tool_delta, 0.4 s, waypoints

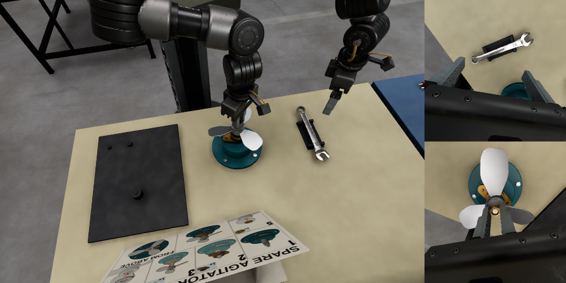R 49 587 435, 0 100 0, -62 0 -79, 18. L 329 554 492, 0 100 0, -44 0 -90, 110. Camera 732, -4 85 53, 100 5 0

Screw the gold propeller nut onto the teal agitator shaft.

R500499500500500603497 L500500500
